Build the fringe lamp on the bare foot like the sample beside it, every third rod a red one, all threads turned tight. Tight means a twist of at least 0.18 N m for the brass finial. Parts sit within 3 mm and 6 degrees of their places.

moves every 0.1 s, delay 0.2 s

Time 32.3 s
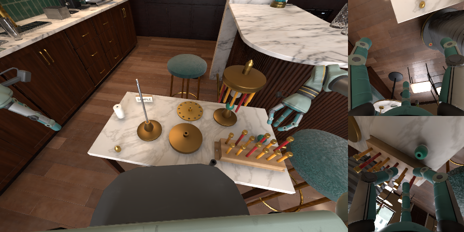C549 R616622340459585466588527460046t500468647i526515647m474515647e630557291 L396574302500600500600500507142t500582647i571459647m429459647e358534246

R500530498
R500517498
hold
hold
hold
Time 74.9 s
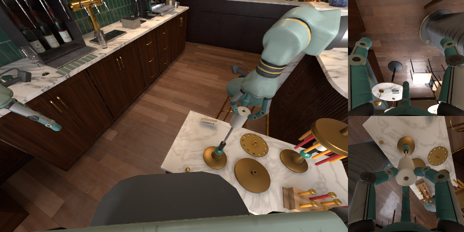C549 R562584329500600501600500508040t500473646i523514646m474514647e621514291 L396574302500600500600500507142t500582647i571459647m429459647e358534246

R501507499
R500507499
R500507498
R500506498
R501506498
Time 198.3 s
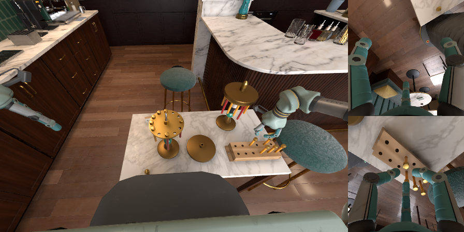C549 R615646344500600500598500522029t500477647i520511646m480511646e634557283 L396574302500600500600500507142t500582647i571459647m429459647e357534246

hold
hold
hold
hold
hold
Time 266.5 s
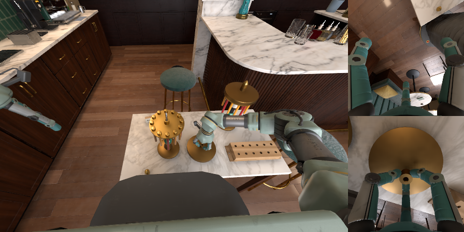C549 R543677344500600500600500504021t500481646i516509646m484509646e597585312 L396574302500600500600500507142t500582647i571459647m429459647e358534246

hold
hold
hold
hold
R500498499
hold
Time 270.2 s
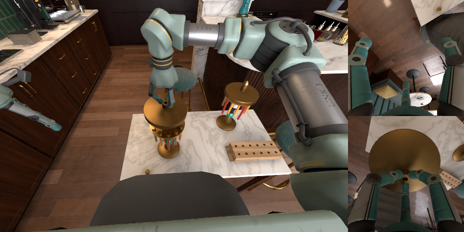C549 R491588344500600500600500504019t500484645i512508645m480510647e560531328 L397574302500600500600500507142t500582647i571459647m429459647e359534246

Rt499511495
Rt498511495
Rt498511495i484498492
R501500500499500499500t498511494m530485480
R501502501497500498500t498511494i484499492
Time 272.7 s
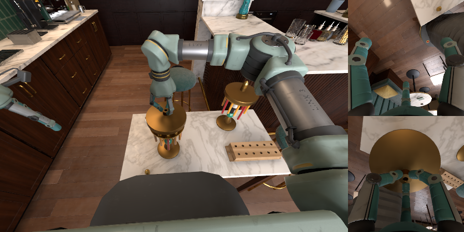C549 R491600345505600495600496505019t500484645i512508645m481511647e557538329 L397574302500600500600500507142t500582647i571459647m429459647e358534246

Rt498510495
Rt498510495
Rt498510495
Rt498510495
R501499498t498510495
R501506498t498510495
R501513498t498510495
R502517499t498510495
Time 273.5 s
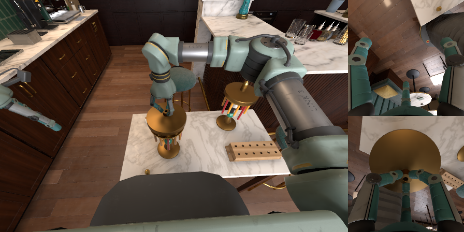C549 R491601345505600495600496505019t500484645i512508645m481511647e557539329 L397574302500600500600500507142t500582647i571459647m429459647e358534246

R502517499t499507497i487499495m523487486e498517502
R502512499t500502499i495500498m508495496
Rt500499500i501500500m499500500
Rt500498500i502502500m499501500
R501499498t500497500i503502500m498501500
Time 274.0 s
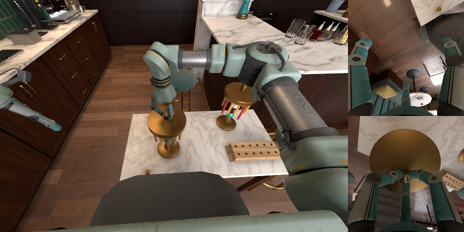C549 R491607345505600495600496505021t500483645i513508645m480512647e557544330 L397574302500600500600500507142t500582647i571459647m429459647e358534246

Rt500496500i503503500m498502500
Rt500493501i508505501m496502500
Rt500494501i508504501m498501499
Rt500495501
R501498499
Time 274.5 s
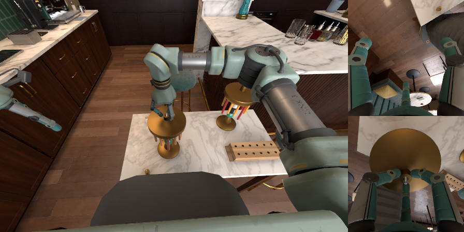C549 R491608345505600495600496505034t500476646i519512646m476514647e557544330 L397575302500600500600500507142t500582647i571459647m429459647e358534246

R501491499
R501482499
R501471499
R501464498
R501465498i501500500
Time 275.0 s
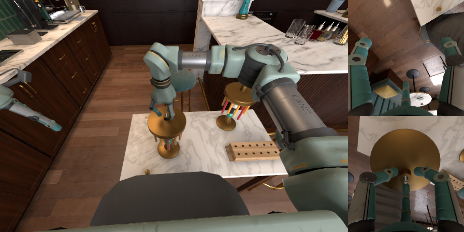C549 R491605345505600495600496505039t500473646i523514646m476514646e557541330 L397575302500600500600500507142t500582647i571459647m429459647e358534246

R502470498
R502480499
R502489499
hold
hold
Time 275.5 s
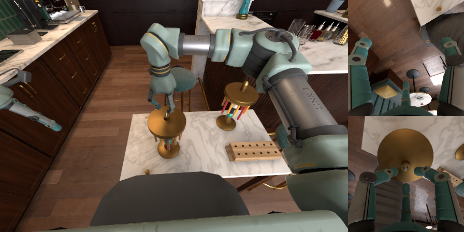C549 R491594345505600495600496505039t500473646i524514647m476514646e557534329 L397575302500600500600500507142t500582647i571459647m429459647e358534246

hold
B500502500
B500507500
B500515500
B500524500
B500532500
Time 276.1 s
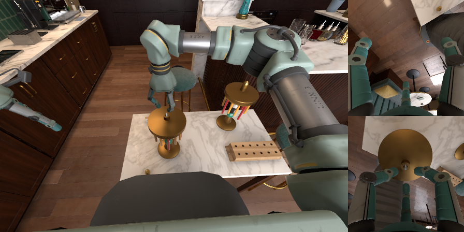C549 R491593345504600495600496505039t500473646i524514647m476514646e555534329 L396574302500600500600500507142t500582647i571459647m429459647e356534245

B500539500
B501545500
B501551500
B500556500
B500560500
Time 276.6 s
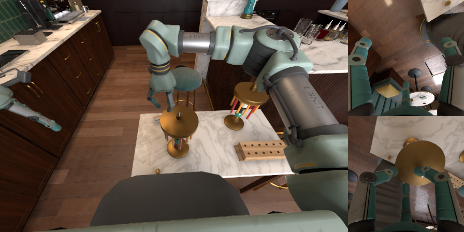C549 R491593345504600495600496505039t500473646i524514647m476514646e554534329 L396574302500600500600500507142t500582647i571459647m429459647e355534246

B500562500
B501563500
B500564499
B501563499
B500562500
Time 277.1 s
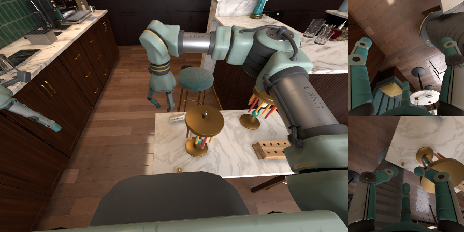C549 R491593345505600495600496505039t500473646i524514647m476514646e554534329 L396575302500600500600500507142t500582647i571459647m429459647e355534246

B501558500
B500554500
B501549500
B500544500
B500537500
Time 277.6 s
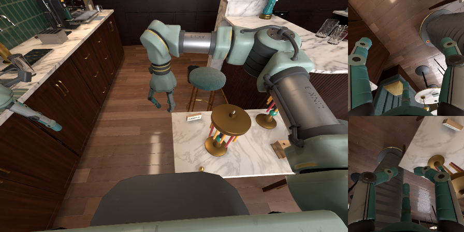C549 R492594345505600495600495505039t500473646i524514647m476514646e556534328 L397575302500600500600500507142t500582647i571459647m429459647e357534246

B500529500
B500521500
B500512500
hold
hold
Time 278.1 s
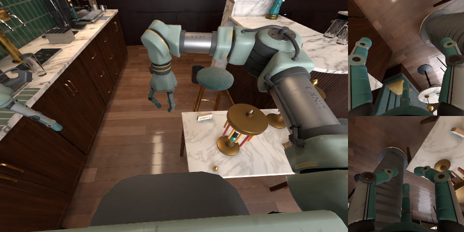C549 R493593345505600495600495505039t500473646i524514647m476514646e559534329 L398575302500600500600500507142t500582647i571459647m429459647e360533246

hold
hold
hold
R507509494500497500500
R518520490500493500500
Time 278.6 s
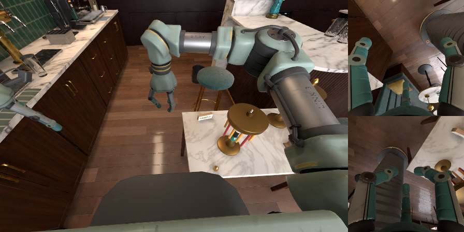C549 R491593345504600495600496505039t500473646i524514647m476514646e556534329 L396574302500600500600500507142t500582647i571459647m429459647e357534246

R534535484500489501500
R544544480501485501500
R549551477501483502500
R549554475501482502500
R548555474500482501500
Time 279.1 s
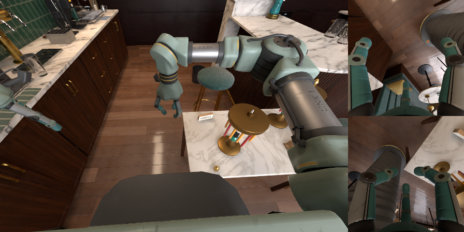C549 R501604341504600496599496516039t500473646i524514647m476514646e570542329 L397574302500600500600500507142t500582647i571459647m429459647e359534246

R547555474500482501500
R548554474500482501500
R549554475500482501500
R550554475500482501500 L502498499
R550555475500483501500
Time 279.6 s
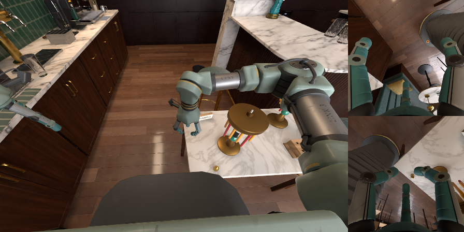C549 R519626332503600498592498539039t500473646i524514647m476514646e588554324 L396575302500600500600500507142t500582647i571459647m429459647e358534246

R549555475500483502500
R549555475501483502500
R549554475501482502500
R549554475501482501500
R549554475501482501500
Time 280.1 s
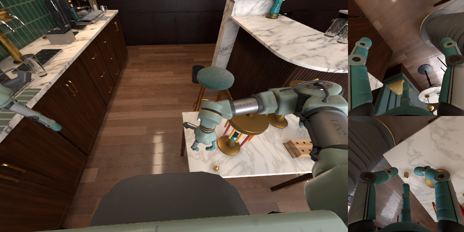C549 R538647323502600499580499560039t500473646i524514647m476514646e604565315 L396574302500600500600500507142t500582647i571459647m429459647e358534246

R547553475501482501500
R542546478501485501500
R534537483500488501500
R522523489500492500500
hold
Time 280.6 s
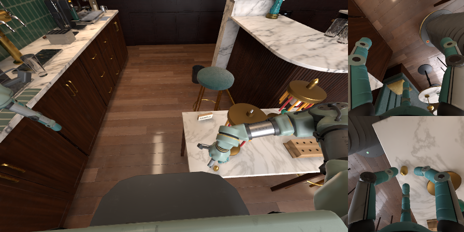C549 R555668314500600500564500576039t500473646i524514647m476514646e615573304 L396574302500600500600500507142t500582647i571459647m429459647e358534246

hold
hold
hold
hold
R501507499
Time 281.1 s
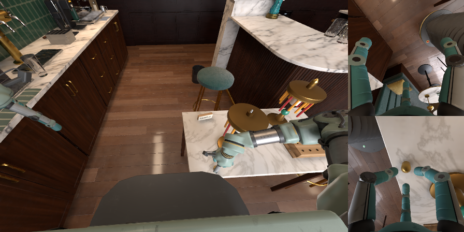C549 R559672312501600500560500580039t500473646i524514647m476514646e617574302 L396574302500600500600500507142t500582647i571459647m429459647e358534246

R501516499
R501524499
R501527499t500503500i496498500m503498500
R501527499t500504500m504498500
R502524499t500504500i496498500
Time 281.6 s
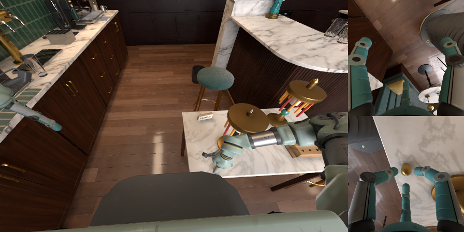C549 R559678312501600500560500580038t500473646i524513647m476514646e615578302 L396574302500600500600500507142t500582647i571459647m429459647e358534246

R501517499t500504500i496498500m504498500
Rt500504500i496498500m504498500
Rt500504500i496498500m504498500
R500500499500500501500t500504500i496498500m504498500
Rt500499500i499500500m504498500
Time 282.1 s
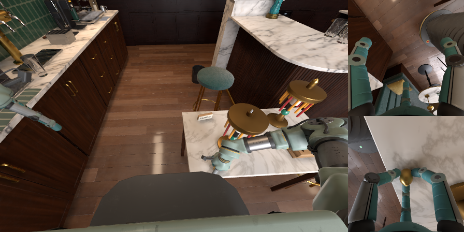C549 R560685312501600500560500580025t500480646i518510647m482511646e613582302 L396574302500600500600500507142t500582647i571459647m429459647e358534246

Rt500502499i496497498m503498498
Rt500507497i490494495m509494495
Rt500512495i485491492m513493493
R501499499t500509496i488494494m510495495
hold
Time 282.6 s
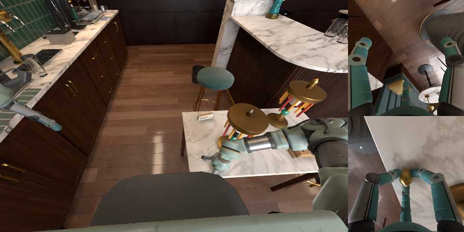C549 R560685312500600500560500580022t500481646i516509646m484509646e614582302 L396574302500600500600500507142t500582647i571459647m429459647e358534246

Ri489493494
hold
R501496499
R500484499
R500469499
R500449499i489492494m511495495
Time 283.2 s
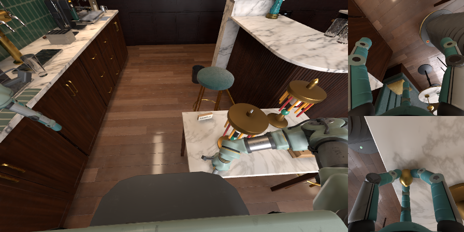C549 R560684312500600500560500580022t500481646i516510646m483509646e614582302 L396574302500600500600500507142t500582647i571459647m429459647e358534246

R501435499i488492494
R501425499t500510496i487491493m513494494
R501422499t500511495i485491492m515493493
R500421499t500512495i484490491m515493492
R500421499
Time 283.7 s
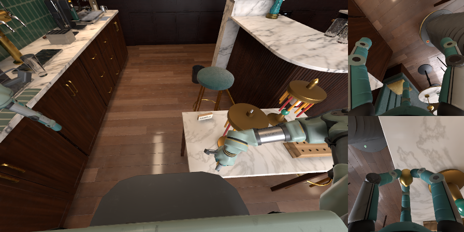C549 R560661312500600500560500580021t500481646i517509646m484509646e620568301 L396574302500600500600500507142t500582647i571459647m429459647e358534246

R501421500
R504421503
R508422508
R513425514500499500500
R519429522500495500500
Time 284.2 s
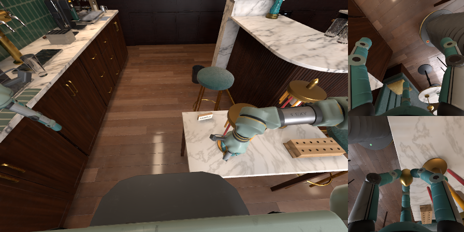C549 R561631314500600500560500580021t500482646i517509646m484509646e626550297 L396574302500600500600500507142t500582647i571459647m429459647e358534246

R524434530500491500500
R530440538500487500500
R534446544500486500500
R538453549500485499500
R540457551500485499500
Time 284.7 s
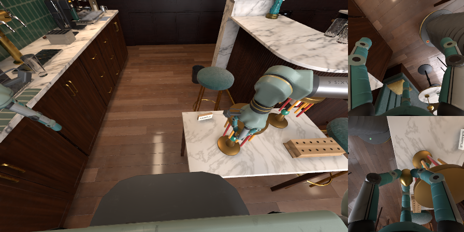C549 R570606326500600500551500586021t500482646i517509646m484509646e630537290 L396574302500600500600500507142t500582647i571459647m429459647e358534246

R541460552500484499500
R540464551500485500500
R533479541500488500500
R524495528501492500500
R513504515501495499500
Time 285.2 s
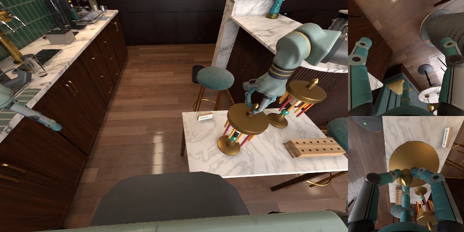C549 R584592346500600499534501594021t500482646i517509646m484509646e628530290 L396574302500600500600500507142t500582647i571459647m429459647e358534246

hold
R502502501
hold
Rm513492493
hold
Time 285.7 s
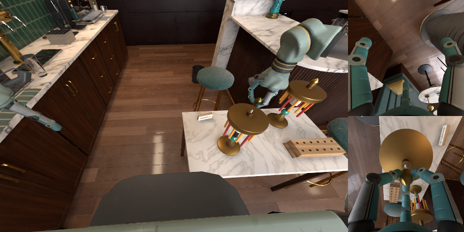C549 R588593350500600500530500596021t500482646i517509646m484509646e627530291 L396574302500600500600500507142t500582647i571459647m429459647e358534246

hold
hold
hold
R500499498
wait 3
R500499499
R500501499
R500503499
R500505499
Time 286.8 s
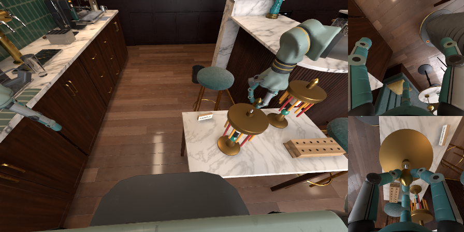C549 R588593349500600500530500596021t500481646i517509646m484509646e627530291 L396574302500600500600500507142t500582647i571459647m429459647e358534246

R500505499t500512494m514494493
R500506499
R500506499
R500506499
R500506499
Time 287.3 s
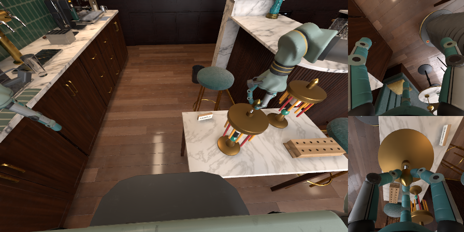C549 R587596350500600500530500596021t500482646i517509646m484509646e627532291 L396574302500600500600500507142t500582647i571459647m429459647e358534246

R500506499
R500506499500500501500
R501506499
R501505499
R501506498
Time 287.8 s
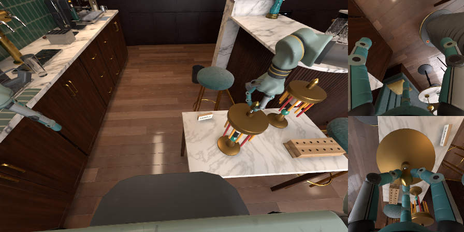C549 R587599350500600500530500596021t500482646i517509646m484509646e627533292 L396574302500600500600500507142t500582647i571459647m429459647e358534246

R500506498
R500506498e497499504
R500505499e497499504
R500503499
hold
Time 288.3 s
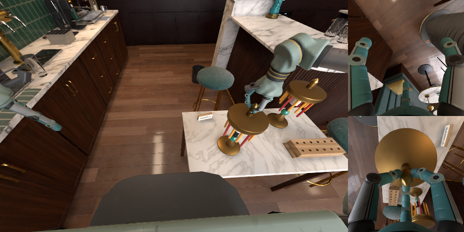C549 R588602350500600500530500596021t500482646i517509646m484509646e627534292 L396574302500600500600500507142t500582647i571459647m429459647e358534246

hold
hold
hold
R500499499500510500500
R500500499500527500500
R500500499500544500500
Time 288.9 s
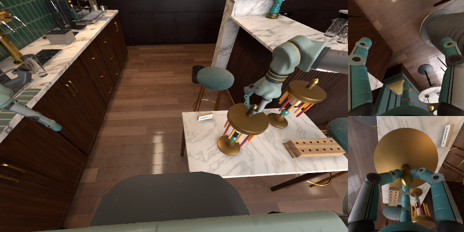C549 R587603350500600500530500595021t500482646i517509646m484509646e627534292 L396575302500600500600500507142t500582647i571459647m429459647e358534246

R500501499500555500500
R499500499500559500500
R499501499500561500500
R499501499500561500500
R499501499500562500500i484491491m513492493
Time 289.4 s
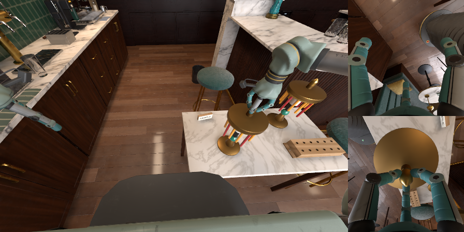C549 R587603350500600500578500562021t500482646i517509646m484509646e628536292 L396574302500600500600500507142t500582647i571459647m429459647e358534246

R500500499500561500500
R500500499500562500500
R500500499499561500500
R500500500500561500500
R500500500500561500500
